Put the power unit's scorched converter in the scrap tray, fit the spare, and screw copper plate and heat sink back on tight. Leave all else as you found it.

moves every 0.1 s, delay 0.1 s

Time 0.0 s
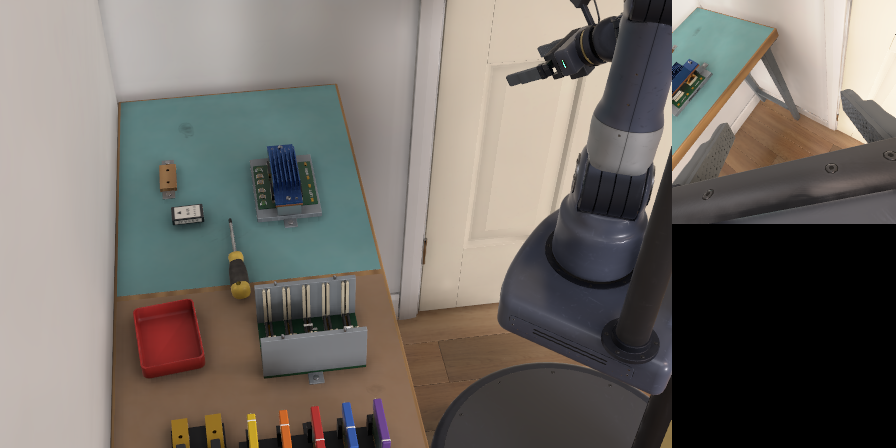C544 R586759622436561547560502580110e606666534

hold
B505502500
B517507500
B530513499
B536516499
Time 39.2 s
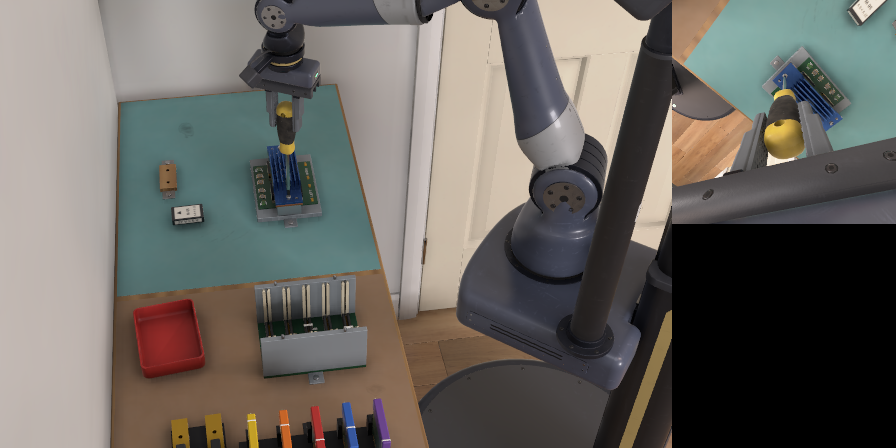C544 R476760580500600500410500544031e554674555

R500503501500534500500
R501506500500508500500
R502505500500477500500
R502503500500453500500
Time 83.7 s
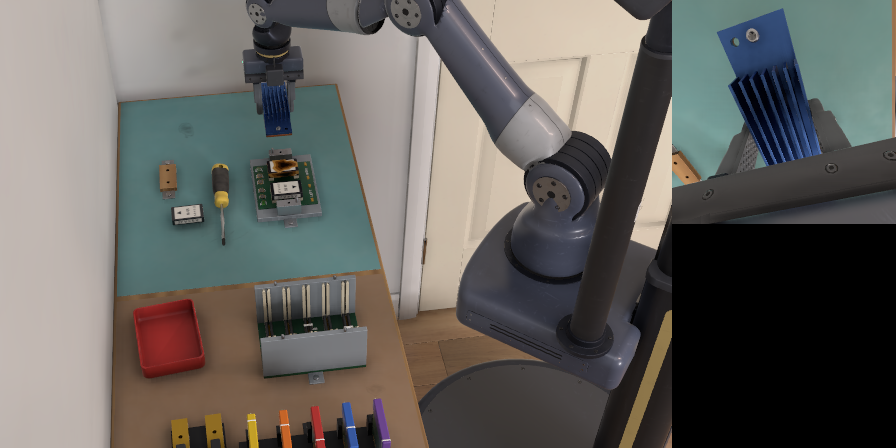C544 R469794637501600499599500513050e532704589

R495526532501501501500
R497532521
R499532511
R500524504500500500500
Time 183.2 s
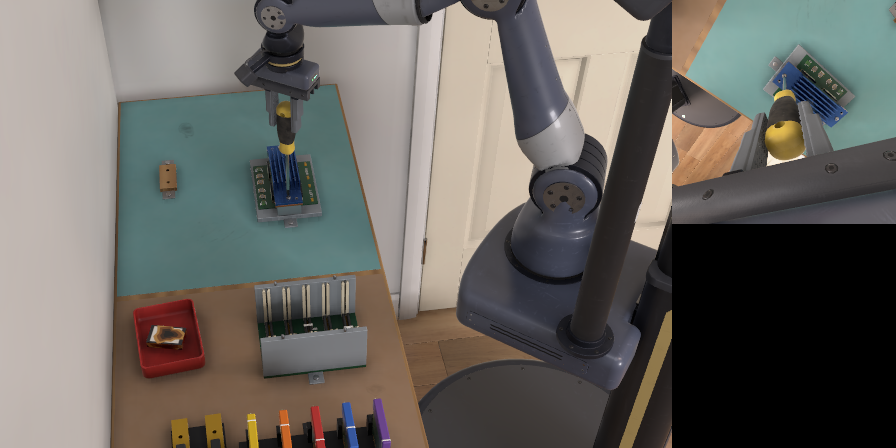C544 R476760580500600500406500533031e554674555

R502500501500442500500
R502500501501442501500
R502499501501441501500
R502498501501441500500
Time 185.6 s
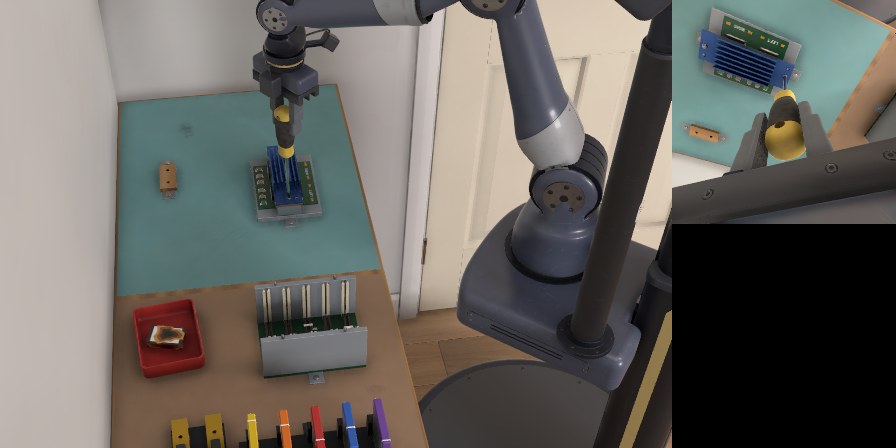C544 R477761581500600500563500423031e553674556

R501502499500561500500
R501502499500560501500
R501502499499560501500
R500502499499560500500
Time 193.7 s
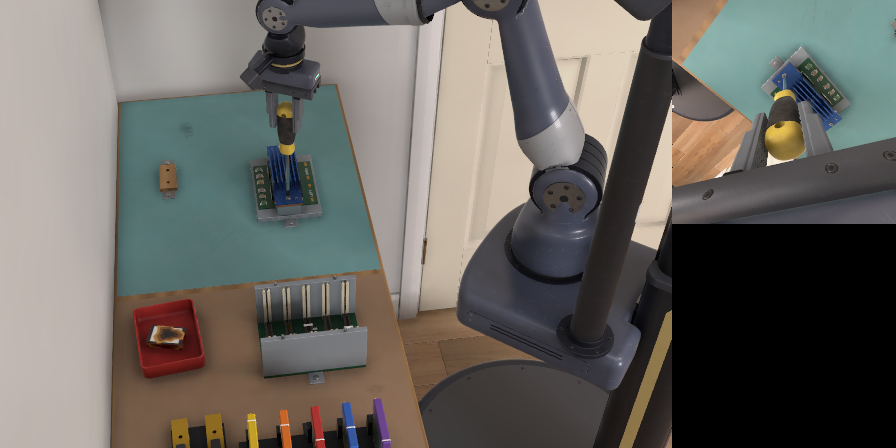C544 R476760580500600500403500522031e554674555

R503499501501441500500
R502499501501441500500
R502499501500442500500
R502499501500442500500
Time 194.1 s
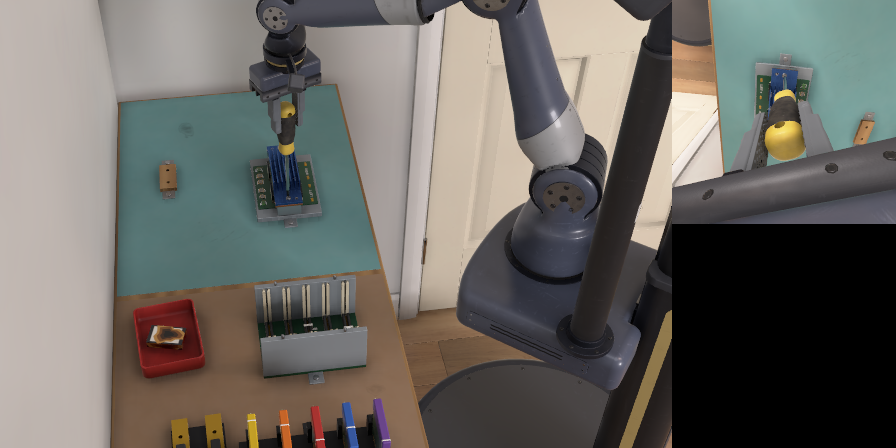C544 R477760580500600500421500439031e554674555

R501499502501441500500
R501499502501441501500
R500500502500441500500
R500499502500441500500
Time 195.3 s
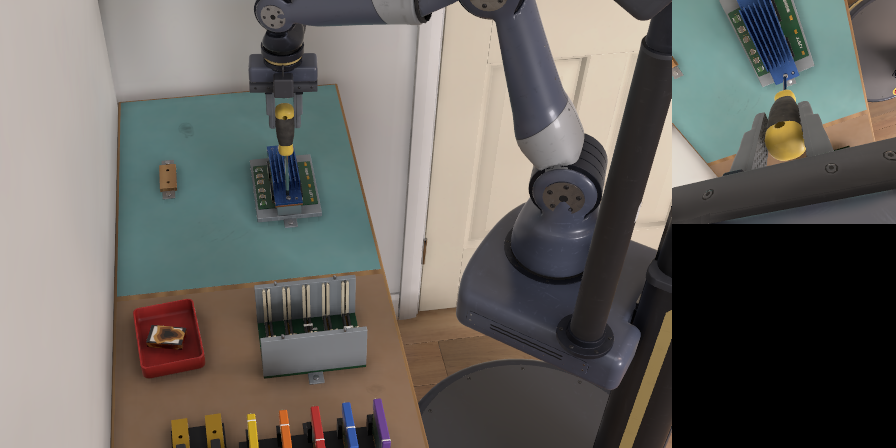C544 R476760581500600500599500513031e553674556

R502505500500523500500
R502503500500547501500
R502502501499558500500
R502502501499560500500
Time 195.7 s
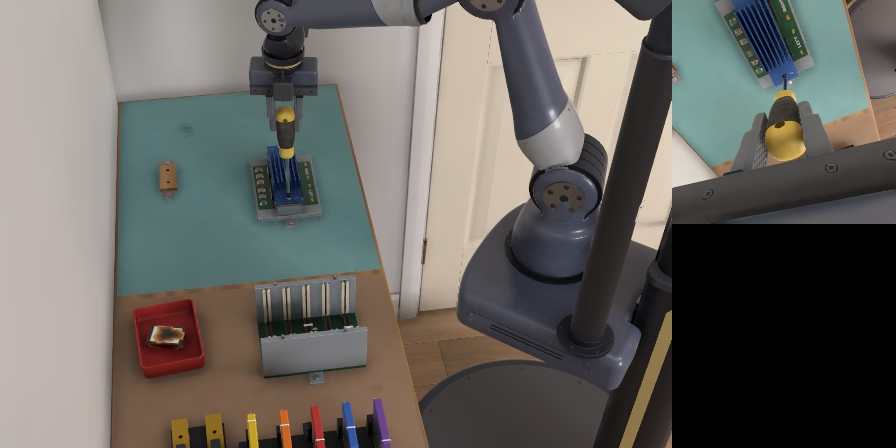C544 R476762581500600500599500489031e553674556

R502502500499561500500
R502502499500560500500
R501502499500561500500
R501502499499560500500
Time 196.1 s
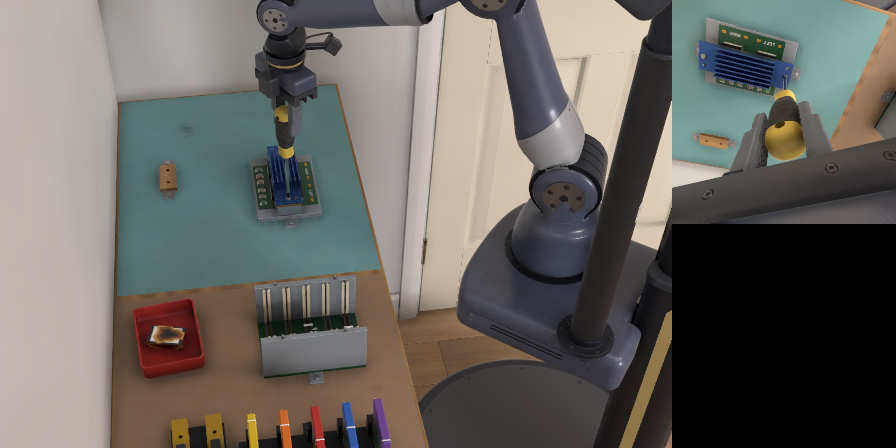C544 R477762581500600500554500416031e553674556

R501502499499561501500
R501502499499561501500
R500502499499560500500
R500502499499561500500
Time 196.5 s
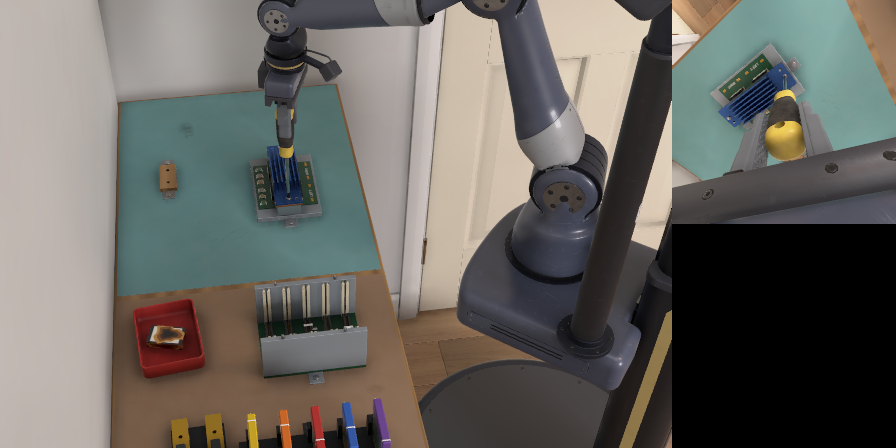C544 R477762580500600500469500405031e554674556

R500502499500560500500
R499502499500561500500
R499502499500561500500
R499502500500561501500
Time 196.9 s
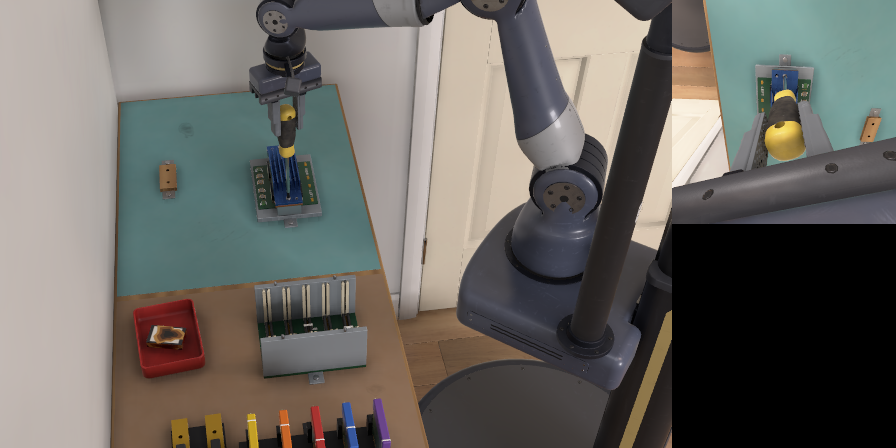C544 R476762580500600500407500464031e553674556

R499502500499560501500
R499502501499560500500
R499502501500560500500
R499502501500561500500
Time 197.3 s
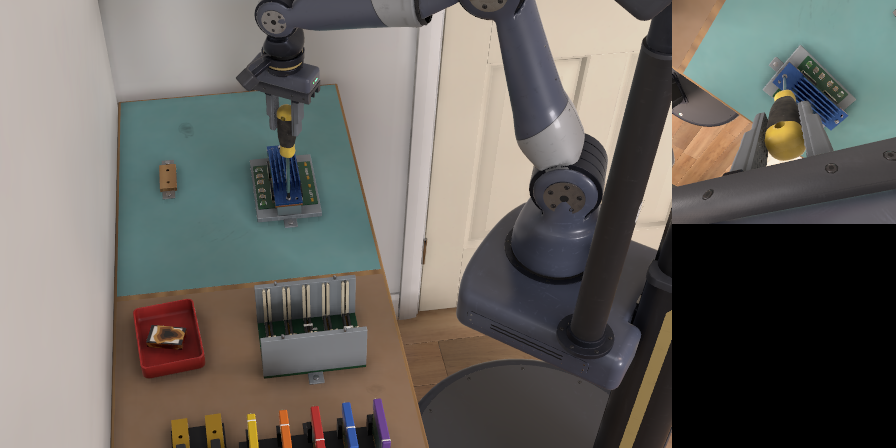C544 R476762580500600500414500550031e553675556

R500502501500560500500
R500502501500556501500
R500502501500536501500
R500502501500514500500
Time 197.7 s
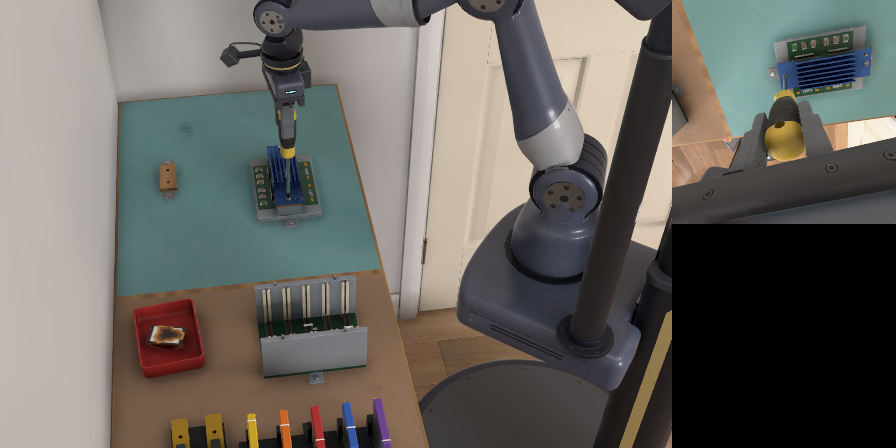C544 R475762580500600500482500598031e553675556

hold
hold
R501501500500498501500
R501500500500496501500
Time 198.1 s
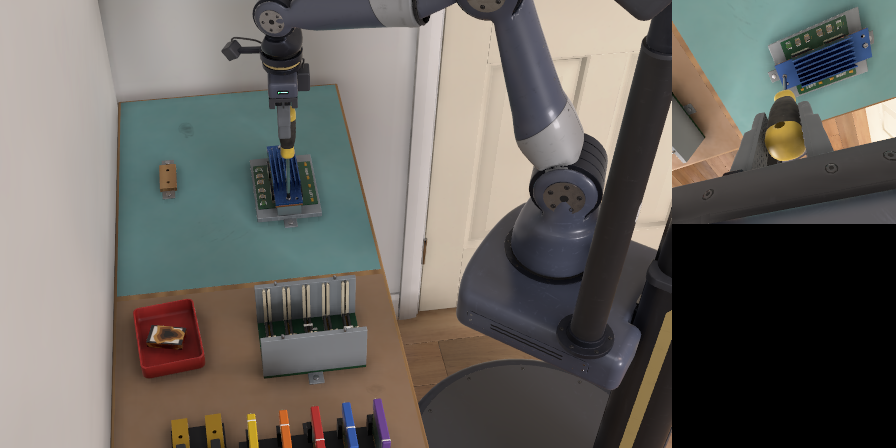C544 R475762580500600500494500600031e552675556

R501497500500497500500
R500492501500496500500
R500484501500486500500
R501479502500473500500
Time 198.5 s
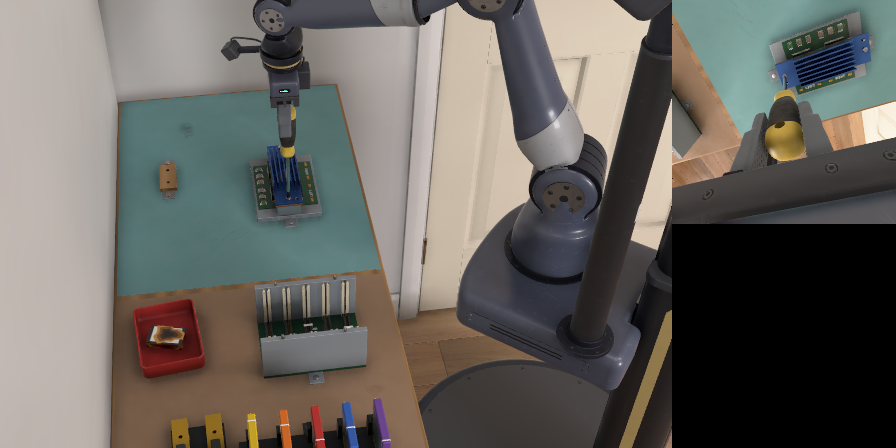C544 R475760580500600500488500599031e553675556

R501479508500458501500
R500483516500447501500
R498490523501442500500
R497497526501441500500
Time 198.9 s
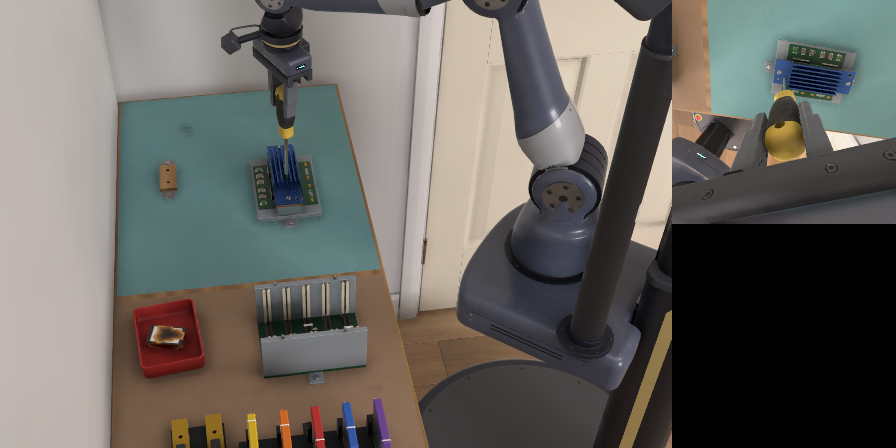C544 R475752584499600500435500576031e554674556

R497499528501441500500
R498499530501440500500
R498500530501440500500
R498500529500441500500
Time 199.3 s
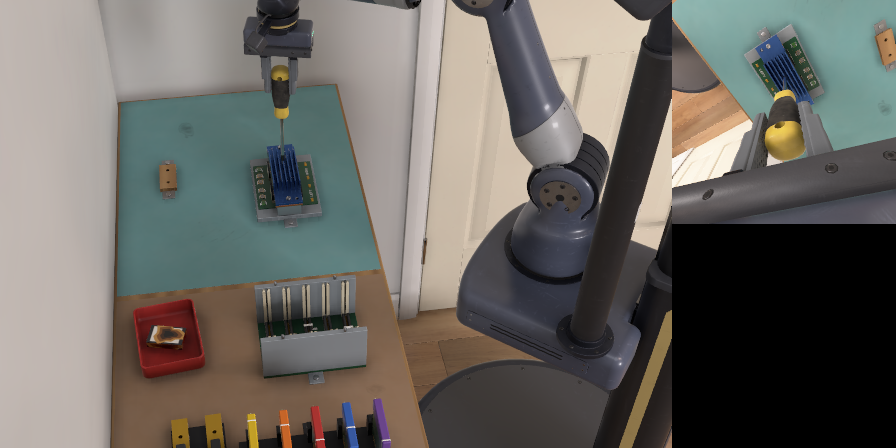C544 R474751596500600500400500498031e551677562

R497500529501441500500
R497500529501442501500
R498499527501444501500
R498499525501450500500
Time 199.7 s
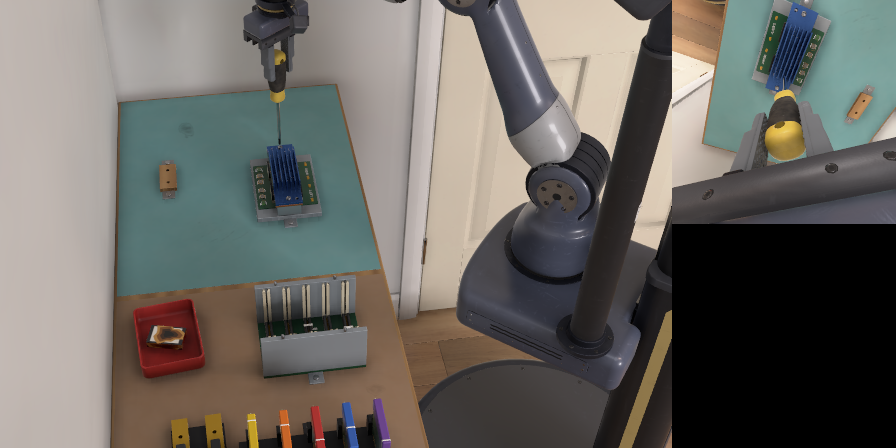C544 R472752609500600500438500422031e547680568

R499500517501465500500
R500500509500480500500
R500499505500487500500
R500498504501490500500
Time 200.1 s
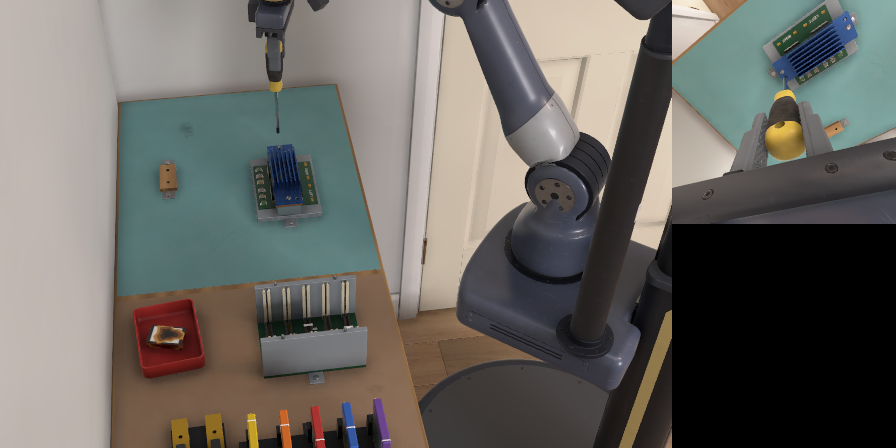C544 R472752616500600500488500401031e544683572

R501499503
hold
hold
hold
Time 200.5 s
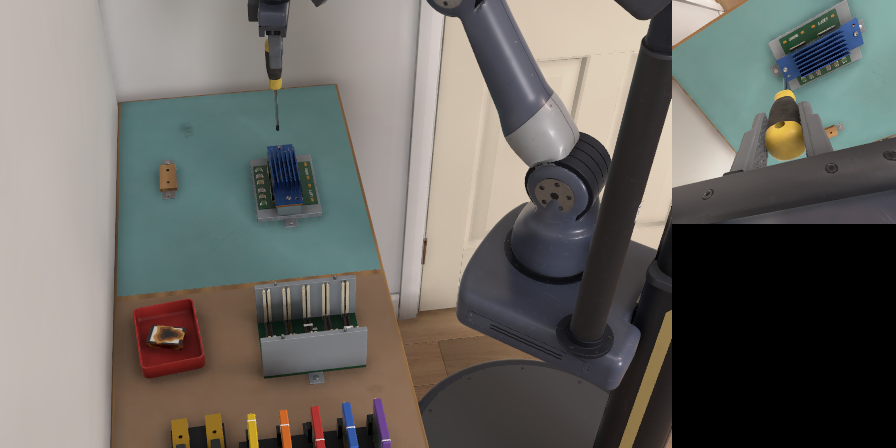C544 R472752618500600500496500400031e544684573

hold
R502508499499499500500
R503517498
R503519499
R503514499
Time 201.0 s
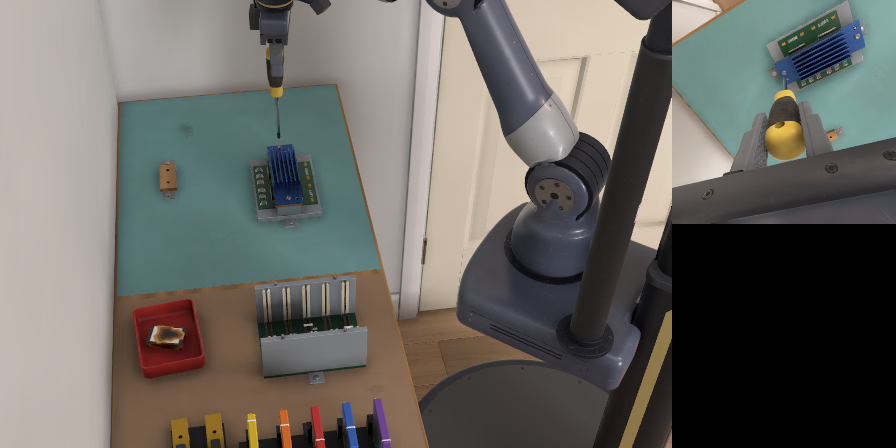C544 R472757617500600499497499400031e544684573

R502511499
R501507500
R501503500
hold
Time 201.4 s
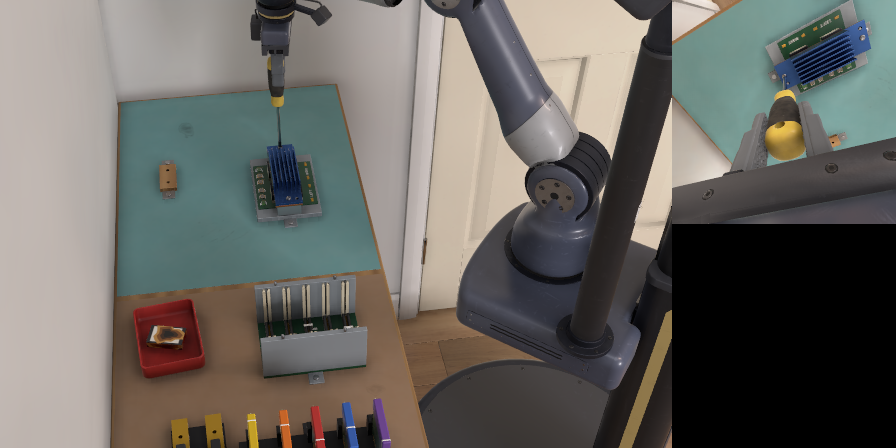C544 R472762617500600500497500400031e543684573

hold
R501501499500524500500
R501502498499549500500
R501501498499558500500
R501501498499557500500
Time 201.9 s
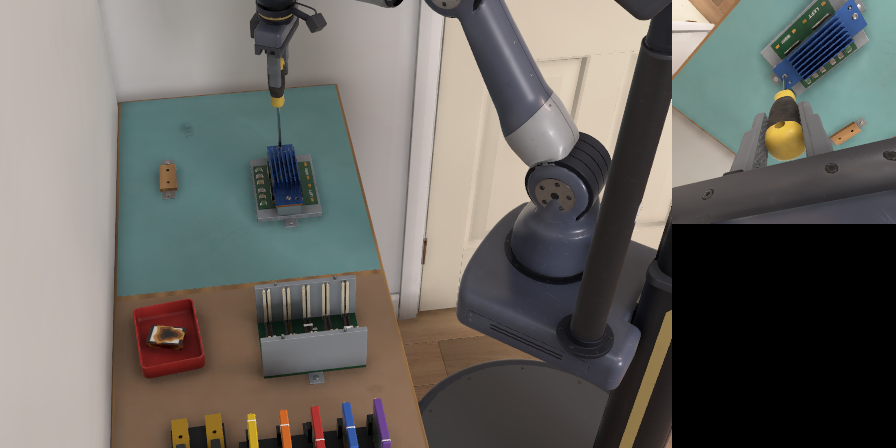C544 R472762617500600500462500407031e543684573

R500501498499558500500
R500501498499559500500
R500501498499560500500
R500501499499560500500
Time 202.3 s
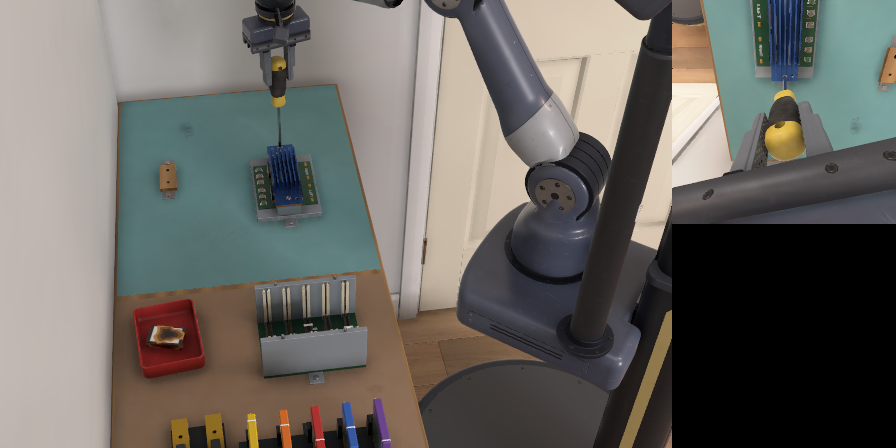C544 R472762616500600500406500467031e543684573

R499501499499559500500
R499501500499556500500
R500501500499536501500
R501501500499515501500
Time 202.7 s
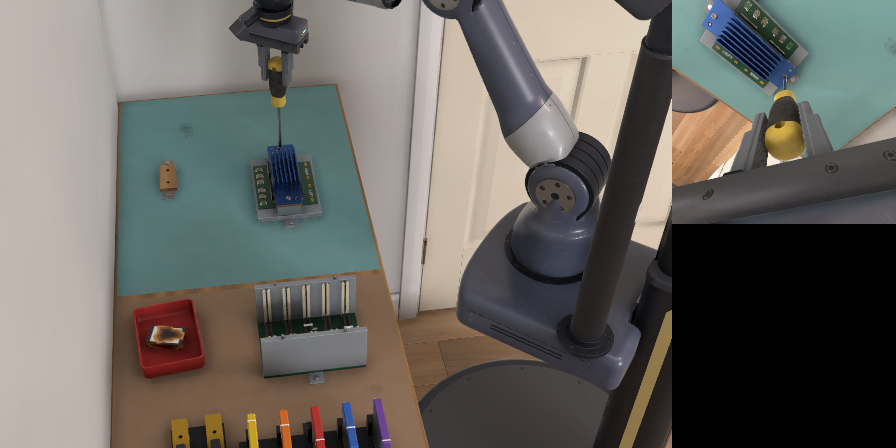C544 R471762616500600501413500549031e543685573

hold
hold
R500501500499522500500
R500501500499542500500
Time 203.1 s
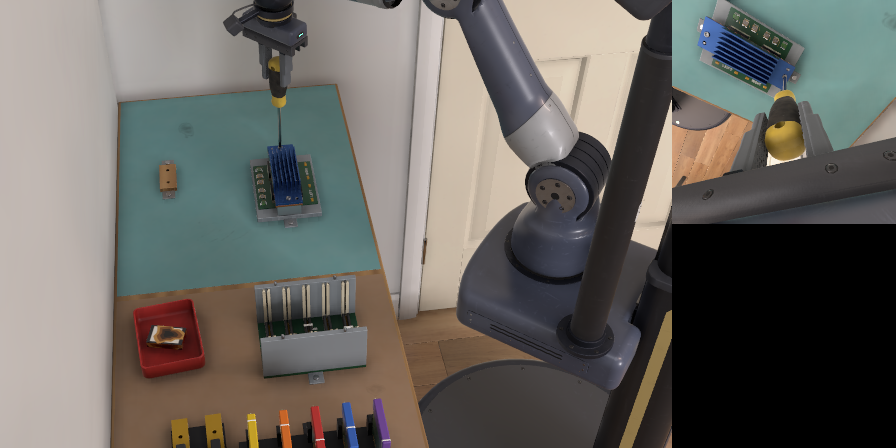C544 R471762616500600500419500559031e543685573

R500501501499550500500
R500501501499551500500
R501501501499552500500
R501501501499549501500
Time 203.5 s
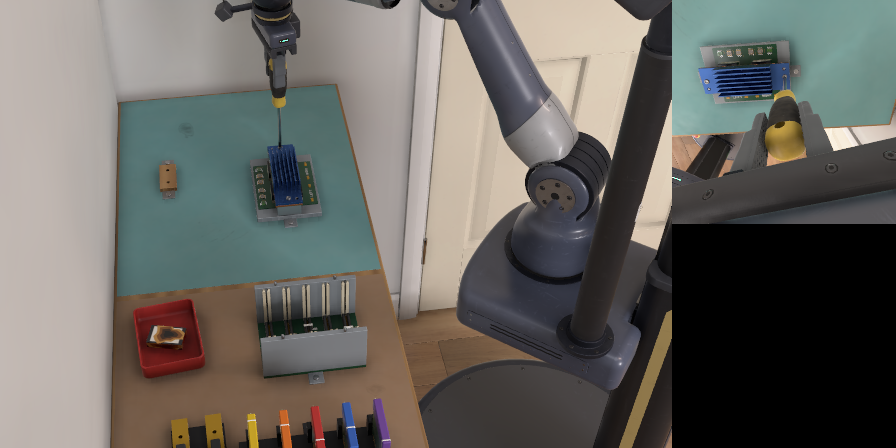C544 R471762617500600500472500596031e542685573

R501501500499532501500
hold
hold
R501501500499503500500
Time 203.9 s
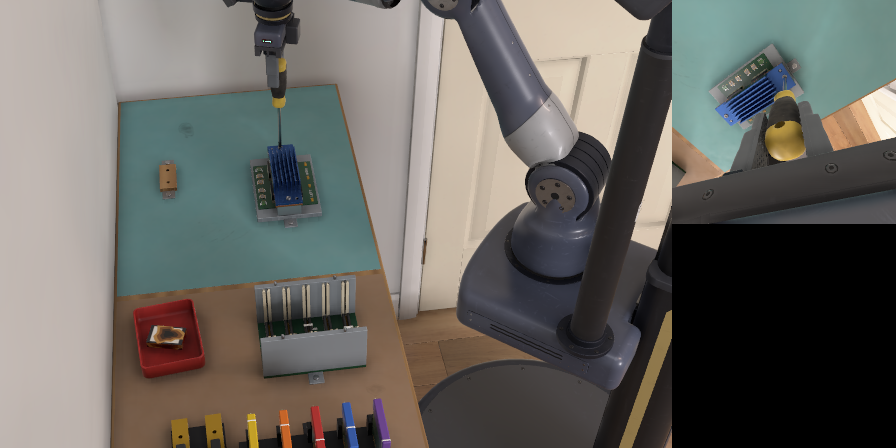C544 R471762617500600500516500599031e542685573

hold
hold
R501501499499499500500
R501501499500496500500
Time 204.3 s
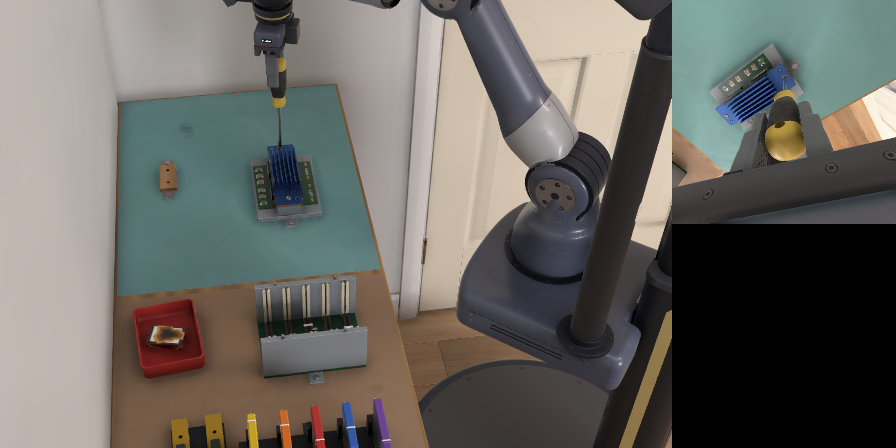C544 R471762617500600500516500599031e542685573

R501500499500496500500
R501499500499497500500
R501494500500496500500
R501489499502493501500
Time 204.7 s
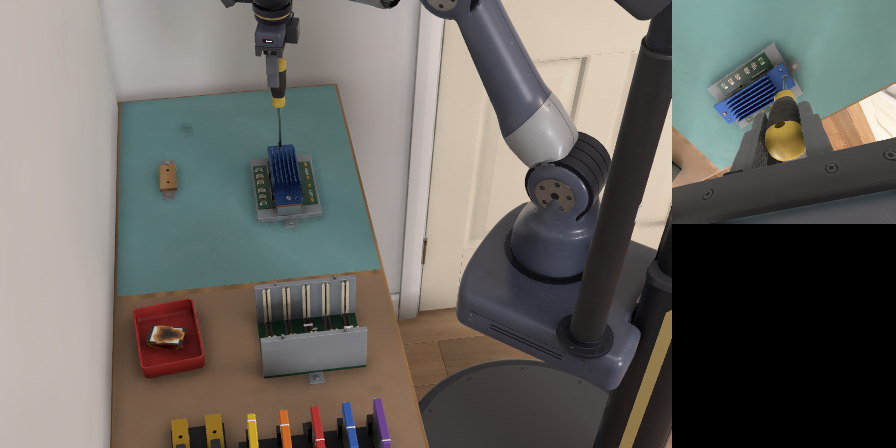C544 R471762617500600500511500599031e542685573

R500487497506481501500
R499489493511468500500
R497493486513462499500
R495496477514460497500
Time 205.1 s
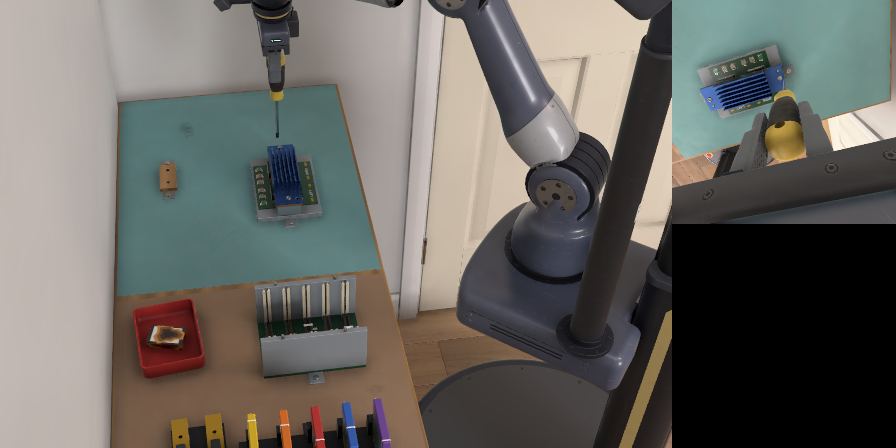C544 R470757615498599511477489597031e544683570

R492501467515461495500
R489504458515461493500
R487508450514462492500
R486511446514465491500
